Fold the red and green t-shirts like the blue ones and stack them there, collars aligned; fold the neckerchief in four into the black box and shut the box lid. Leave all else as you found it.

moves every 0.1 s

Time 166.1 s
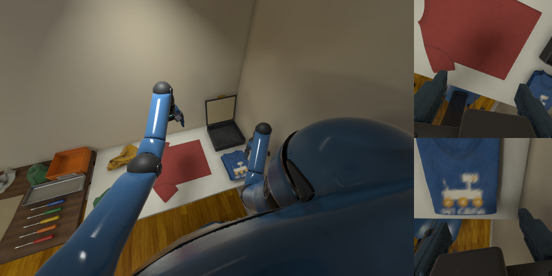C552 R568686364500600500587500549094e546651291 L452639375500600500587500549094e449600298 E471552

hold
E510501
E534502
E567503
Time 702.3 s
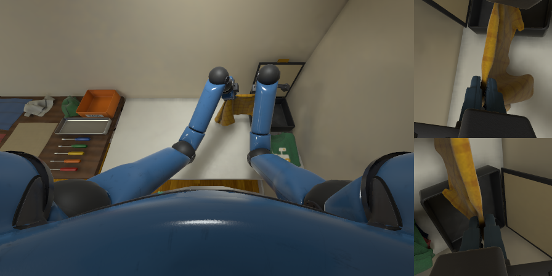C563 R567636382522587543500456590009e553636296 L534636382542582540500544410009e474627298 E500563

hold
hold
hold
hold
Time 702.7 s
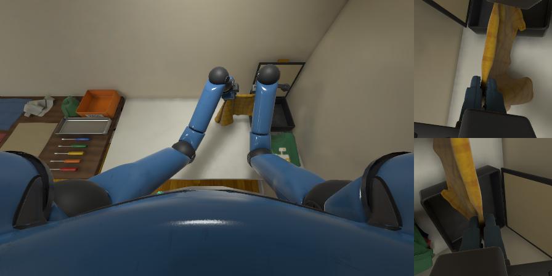C563 R567636382522587543500456590009e553636296 L534636382542582540500544410009e474627298 E500563

hold
hold
hold
hold
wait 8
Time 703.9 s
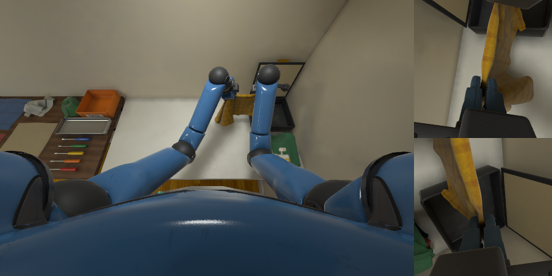C563 R567636382522587543500456590009e553636296 L534636382542582540500544410009e474627298 E500563

R494498499501498499500 L494498496501498499500
R486496498502495498500 L487496491501495498500
R476493496502491496500 L478493485502490496500
R469490494503488494500 L470491479503487495500
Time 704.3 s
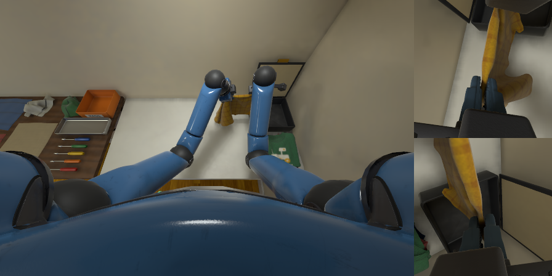C563 R561635381522586547491454588009e550637294 L528634378541579545509545411009e471632294 E500563

R463489493504485493500 L465491476503485495500
R460491493503484493500 L464492475503484494500
R462493494502485494500 L466494475502484494500
R465495495502485494500 L469496477501485494500
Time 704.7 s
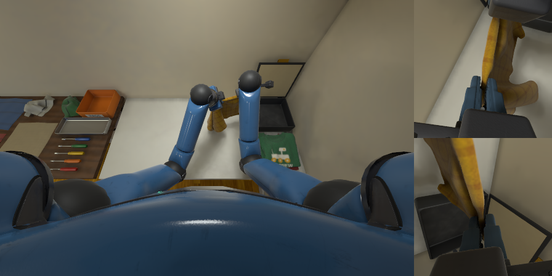C563 R544631379519581555467452582009e544638290 L513631368536574557533547419009e464641281 E500563

R468498495501486494500 L475498480500487494500
R471500495500488494500 L479500482500488494500
R474501495499489494500 L480502483499488494500
R474502495499489494500 L481503484499489494500
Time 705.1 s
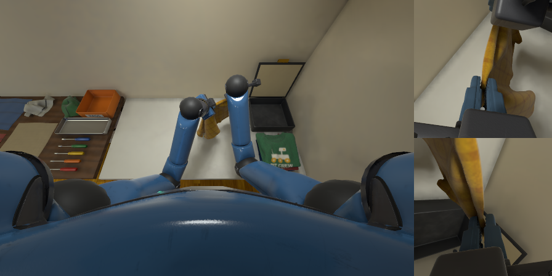C563 R531630376516579559447456573009e539639287 L503631359531570564553543427009e458646271 E500563

R474503496498489494500 L482503484499490494500
R475503496497489494500 L483503484498490493500
R475503496497489495500 L484504485498489493500
R475504496497488495500 L485504485498489494500
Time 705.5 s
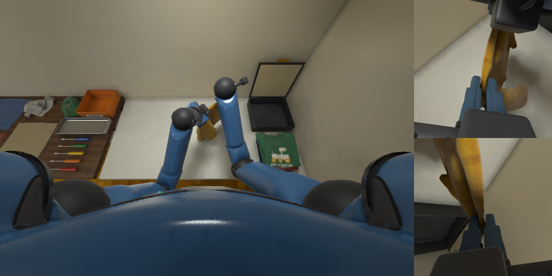C563 R520632375513580558432464564009e535639287 L495632352528569567568535436009e453648262 E500563

R475505495497488495500 L486505485498489494500
R475506495496488495500 L486506486497489494500
R474507496495488496500 L486508487497489493500
R473510496494488496500 L485510487496488493500
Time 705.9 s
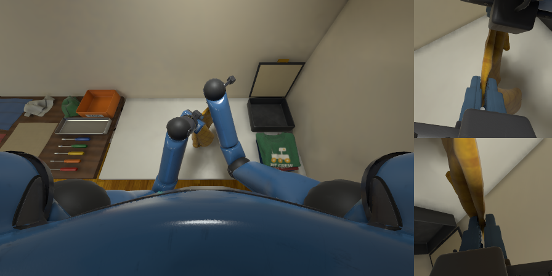C563 R510634373509583556420473554009e531638287 L490635347524569568579527446009e449650254 E500563

R472513496493487495500 L485513487496487493500
R472515496492486495500 L487515488496487493500
R475516496492487495500 L490517490496489494500
R479517497493488496500 L492517491495490495500
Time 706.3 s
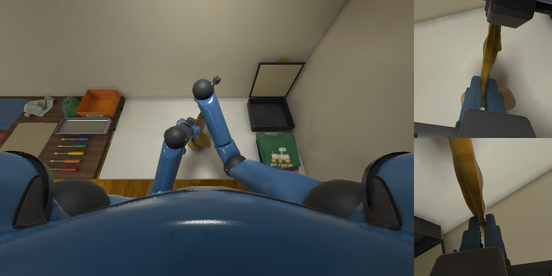C563 R496641371505588546408486537009e527636288 L483642341518571568592513462009e444650246 E500563

R484517498493490497500 L495517493495490496500
R488517498493491498500 L498518494495491497500
R490518498493492498500 L499518495495492498500
R491518499493493499500 L499518496495493498500
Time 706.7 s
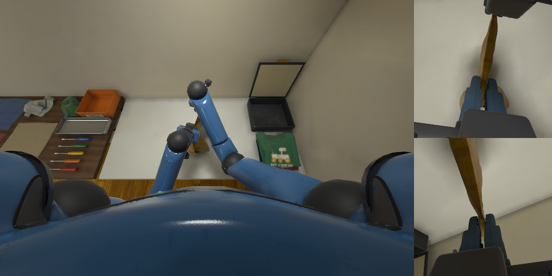C563 R490649370503593537403494525009e525635289 L482650338512575565597506475009e442650242 E500563

R491518499493493499500 L499519497495494498500
R490519498494494499500 L498520497496494498500
R488520498495495499500 L496520497496494498500
R486520499496495500500 L494520497496495499500
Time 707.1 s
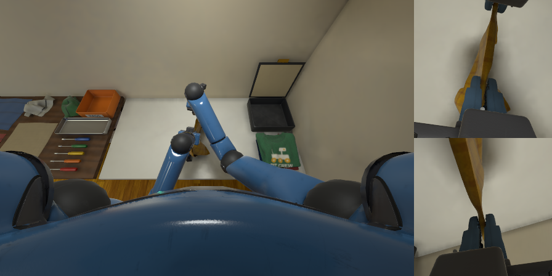C563 R486658369502596528401498516009e524633291 L481659337508579560599502484009e441650240 E500563

R484520499496495500500 L491520498496496499500
R483521498496495500500 L488522498496496499500
R481521499497496500500 L486522498496496500500
R481521499498496500500 L484521498496496500500
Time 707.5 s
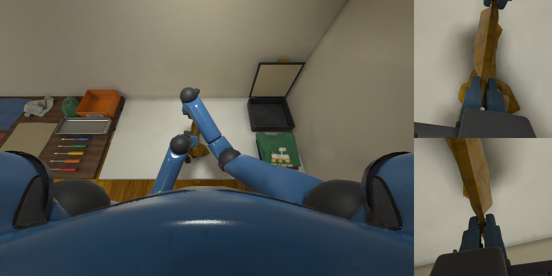C563 R479667369501597523400499510009e521631292 L476667336506583556599500490009e440650237 E500563

R481520499498497500500 L484520498496497500500
R481519499497497500500 L484520498496497500500
R480518499497497500500 L483519499496497500500
R479519499498498500500 L482519499497498500500
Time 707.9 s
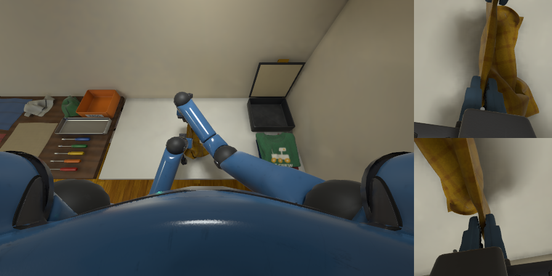C563 R469677369500598518400500504009e517628294 L468677335503586551600499495009e440649234 E500563

R477520499498498500500 L480520499497498500500
R476520499498498500500 L478520499496498500500
R476518499498498501500 L478520499496499501500
R477518500 L479519499497499501500
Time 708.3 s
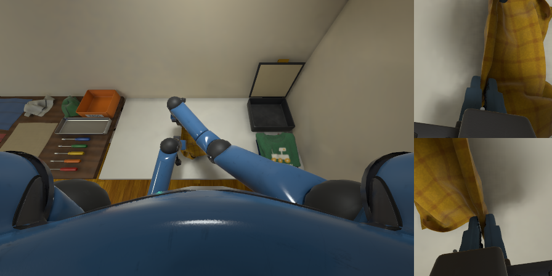C563 R459686368500599515400500501009e510621298 L459686335502589546600499497009e441649231 E500563

R479516500499499500500 L481516499498498500500
R482513499498499500500 L484513499498499500500
R486509499 L488510499498499500500
R492505499 L492506500
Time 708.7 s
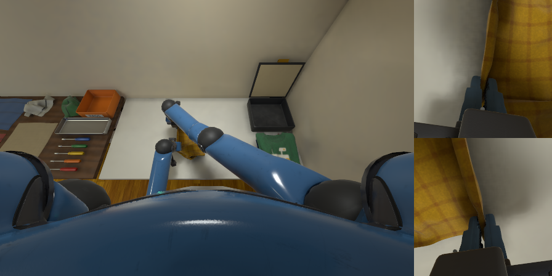C563 R451692368500599513400500500009e501608304 L452693335502590543600499500009e443649230 E500563

R497502500 L496502500
hold
hold
hold
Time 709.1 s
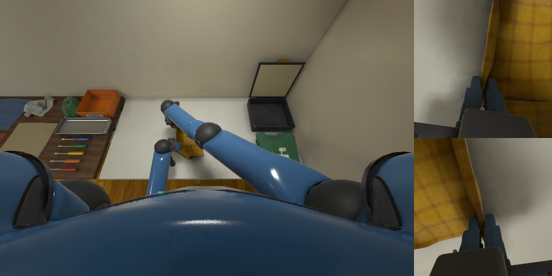C563 R450692368500599513400500500009e500605305 L451693335501590543600499500009e443649231 E500563

hold
hold
L500500500
R500500499 L499501500
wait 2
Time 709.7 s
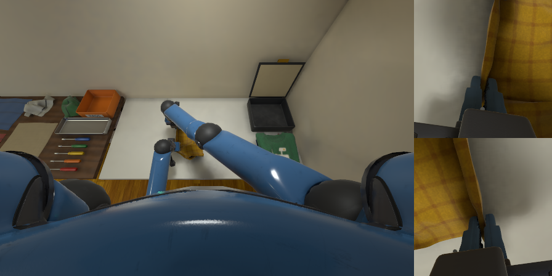C563 R450692368500599513400500500009e500605305 L450694335501590543600499500009e443649231 E500563

hold
R500500500500500500510 L500499500500500501510
L500499500500500500503
R500499500500500500515 L500500500500500500515
L500500500
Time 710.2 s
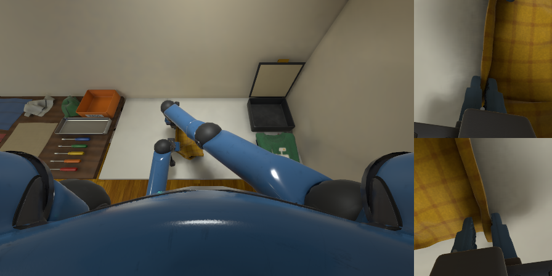C563 R450692368500599513400500500024e500605305 L450694335501590543600499500012e443649231 E500563

hold
hold
hold
R500499500 L500498499
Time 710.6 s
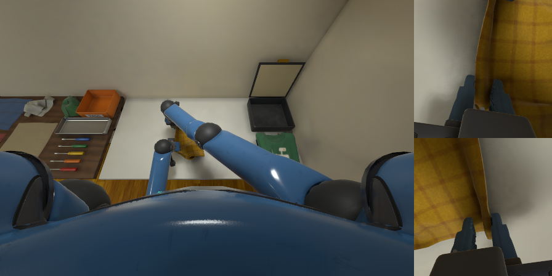C563 R450692368500599513400500500024e500605305 L450694335501591543600499500024e443649231 E500563

R500497500500500500504 L500496499500500500504
R500494500 L500494498
R500492500 L500491498
R501489500 L500487497
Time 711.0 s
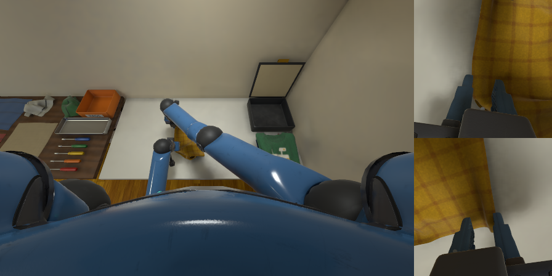C563 R450690368500599513400500500028e501608304 L450690334501590543600499500028e443649230 E500563

R503486499500501500500 L498483497500499500500
R505483500500502500500 L496479496500498500500
R507480500500503500500 L495476496500496500500
R509480500500505500500 L495477496499495500500
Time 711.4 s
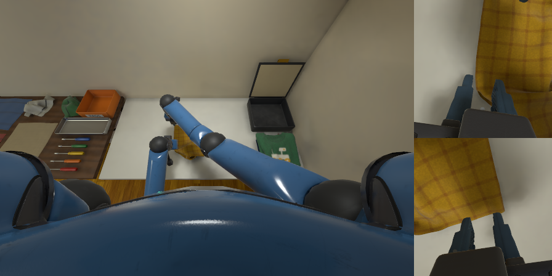C563 R452682368500599513400499504028e504614301 L449681332499591543600499504028e443649230 E500563

R510482500500505500503 L496480497499495500503
R514486499500506500500 L498484500500494499500
R518488499500509500504 L500489503500492498504
R524490500501512501500 L502493505498489496500
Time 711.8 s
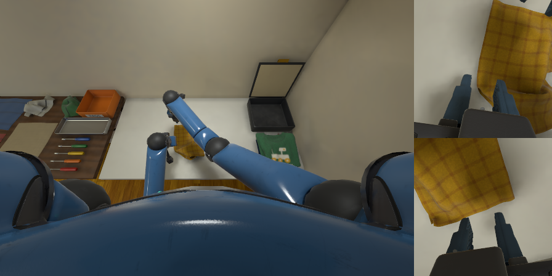C563 R459675368501599513401499516032e509620299 L448675333497591542599496515032e444649233 E500563

R530491500502515503500 L504494508498486493500
R530493500502515503500 L505494510498486493500
R526495500502512502500 L504496508498489494500
R522496500502510502500 L503497507498490495500
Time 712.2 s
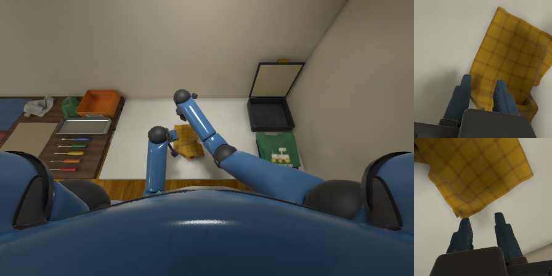C563 R470672368500599516406494534032e517628294 L449673336498592538594489532032e444650240 E500563

R521497499501510502500 L503497507498490495503
R521497499501511502500 L503498507498491495500
R523497500501511502503 L503498508499491495500
R523498499501510502500 L504498508498490495500
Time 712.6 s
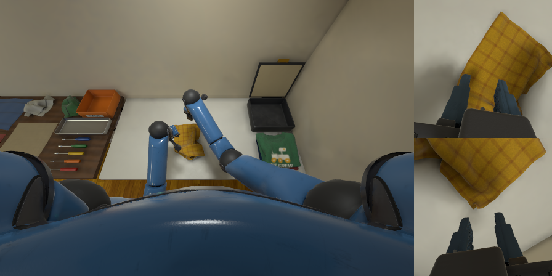C563 R480671368499598518413490548032e523632291 L451672339500593536587482546035e445650246 E500563

R523498500502511502500 L505498508498490495500
R522498500501511501500 L504498508498490496500
R521498499500510501500 L504499507498491496500
R521498500501509502500 L504499507498491496500
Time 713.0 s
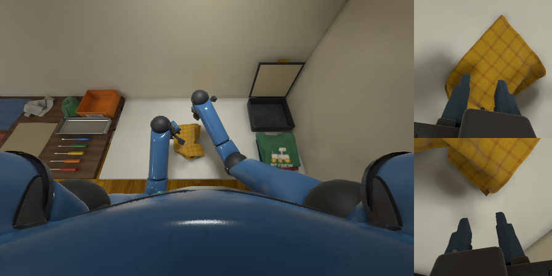C563 R491670367499598520423486563035e528636289 L453671343501595532576478561035e445650252 E500563

R521499500501510502500 L504499508498491497500
R521500500500510501500 L505500508498491498500
R523501500499510501500 L507500509498491498500
R523501500499510502500 L508501509497491498500
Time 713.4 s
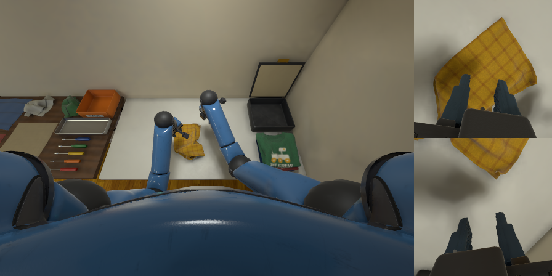C563 R501670368500598520435485574035e533638287 L456671347500596529566478572035e446649257 E500563

R523500500500510502500 L507501509497490498500
R524500500500511501500 L508502509497490498500
R525501500499511501500 L511502510497490498503
R526501501499512502500 L512502511497490498500
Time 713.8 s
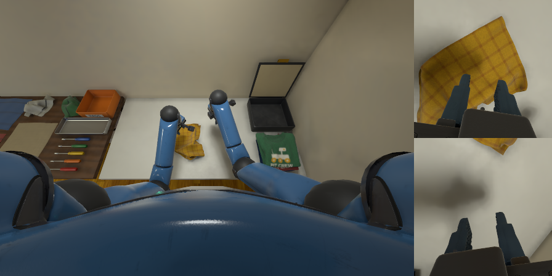C563 R512671368501598520448483584035e537640286 L460672352499597524553480582035e448648264 E500563

R527501501499512502503 L512503512496489498500
R526502500498511502500 L512504512496489498500
R525502501498511502500 L513504512497489498500
R525501501499511502500 L514504512497489497500
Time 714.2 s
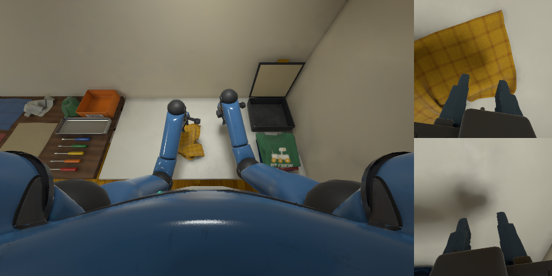C563 R523671368500599517464484592038e542641285 L465674357498598518538484591038e450646272 E500563

R525501500499511502500 L514504512497490497500
R524501500499510502500 L513503512497490498500
R521501501499509501500 L513503511497490498500
R519501501499508501500 L513504511497491498500
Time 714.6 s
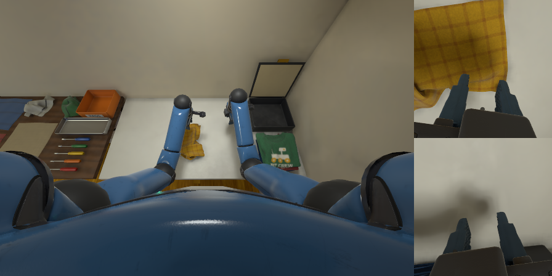C563 R533672369500599516479485597038e545641285 L471676362499599513523487597038e453643280 E500563

R519501500499508501500 L513505511497491498500
R518502500499508501500 L515505512496490498500
R516501500499507501500 L517505514496488498503
R511501500499505501500 L516505513496489498500
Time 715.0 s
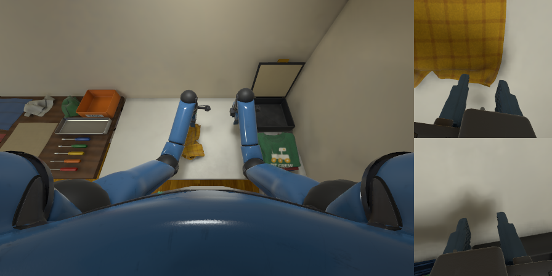C563 R541673369500599514490486599038e548641285 L478679368500600507506493600040e456639288 E500563

L512504509497492498500
L506502505499496499500
R499499500
hold
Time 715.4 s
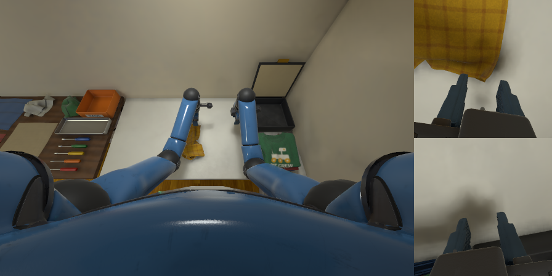C563 R541673369500599514491486599038e549641285 L480680370501600505500495600041e458637292 E500563

hold
hold
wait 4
R499499500
hold
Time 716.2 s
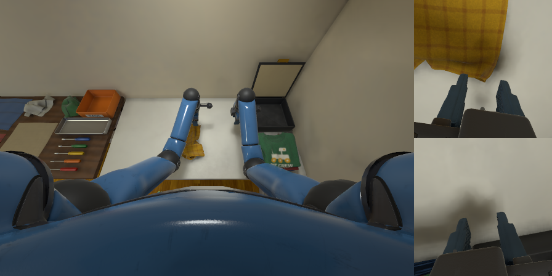C563 R541673369500599514491486599038e548641286 L480680370501600505501495600041e458637292 E500563

hold
R500500500 L500500500
L500503501499500500500
L501507502
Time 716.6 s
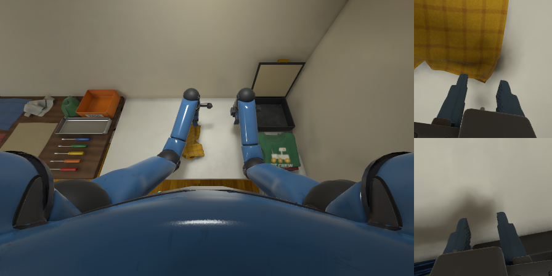C563 R541673369500599514491486599038e548641286 L480681370501600504501496600041e458637292 E500563

L502512503498500500500
L502516503497500500500
L501516503497500500500
L501515502498500500497
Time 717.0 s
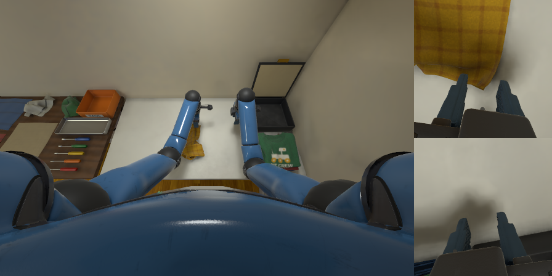C563 R541673369500599514491486599038e548641286 L481688372501600500501500600041e458635295 E500563

L501512501
L500510500500500500496
L500509499
L500508499
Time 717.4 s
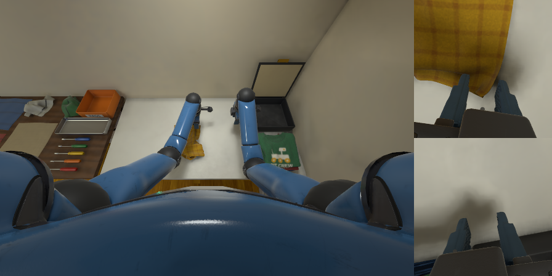C563 R541673369500599514491486599038e548641286 L481692372501600500501500600037e459634295 E500563

L500506500
L500504501
hold
hold
L500499499500500500490
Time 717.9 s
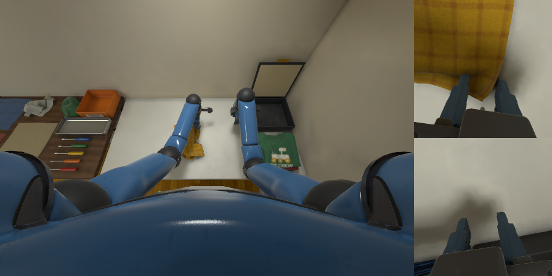C563 R541673369500599514491486599038e548641286 L481694372501600500501500600037e459634295 E500563

hold
hold
L500500500
hold
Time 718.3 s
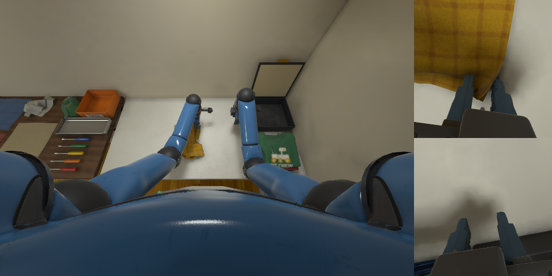C563 R541673369500599514491486599038e548641286 L481694372501600500501500600027e459635295 E500563

hold
L500500500500500500491
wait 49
L500499500500500500491
hold
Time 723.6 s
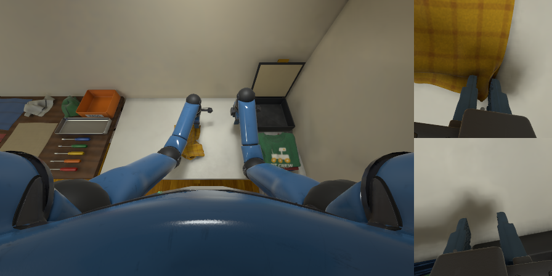C563 R541673369500599514491486599038e548641286 L481694372501600500501500600018e459634295 E500563

hold
hold
hold
hold
L500500499500500500495
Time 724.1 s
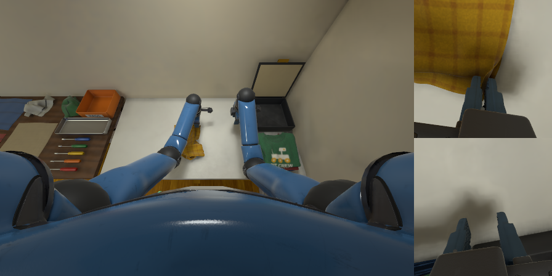C563 R541673369500599514491486599038e548641286 L481694372501600500501500600008e459634295 E500563

hold
hold
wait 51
L500499500
L498495500
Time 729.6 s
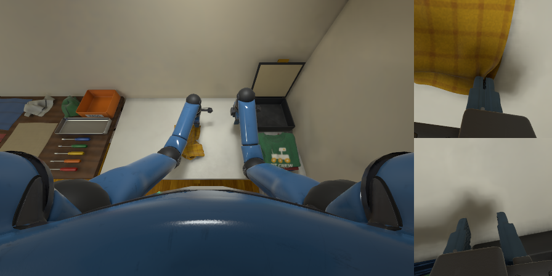C563 R541673369500599514491486599038e548641286 L481694372501600500501500600002e459634295 E500563

L497491500
L495486500
L494483500
L495485500
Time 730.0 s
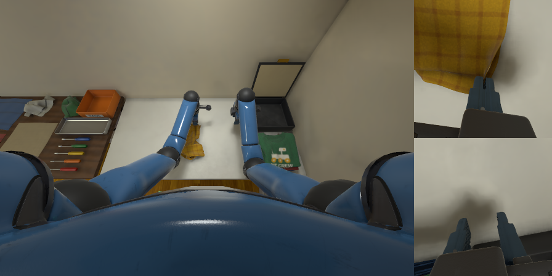C563 R541673369500599514491486599038e548641286 L479687372501600500500500600002e458635295 E500563

L496489500
L498494500
hold
L500499500
hold
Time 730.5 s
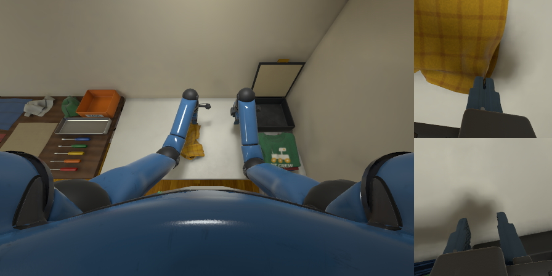C563 R541673369500599514491486599038e548641286 L478685372501600500501500600002e457635295 E500563

L499499500501501500500
L497496500503505500500
L495492501504509500500
L491487501504512500500
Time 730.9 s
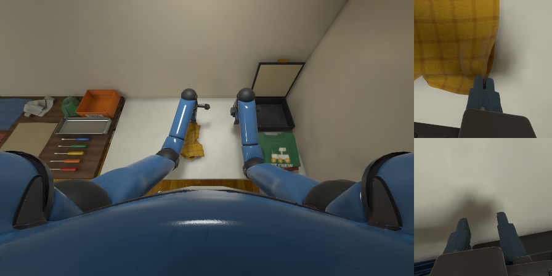C563 R541673369500599514491486599038e548641286 L476683372501600504510496599002e457636293 E500563

L487482501505514501500
L485479502505516501500
L484479503504516501500
L486484502503513502500
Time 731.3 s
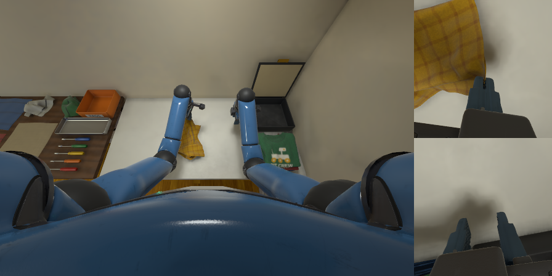C563 R541673369500599514491486599038e548641286 L470674373501599511533489594002e454637292 E500563

L490489501503511502500
L491492501503510501500
L491492501502509501500
L491492501502509502500
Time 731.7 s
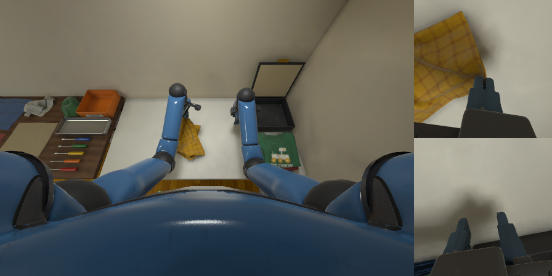C563 R541673369500599514491486599038e548641286 L466670374501599515547487587002e452638291 E500563

L492494501503510502500
L492495500503511502500
L492494500502510502500
L491494500502510502500
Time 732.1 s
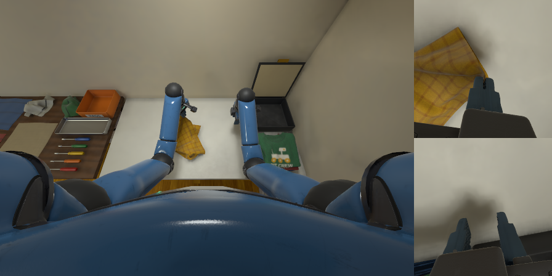C563 R541673369500599514491486599038e548641286 L462667374501598518561485578002e451639290 E500563

L491495501502511502500
L492495501503511502500
L491494501503511502500
L491495500502511503500
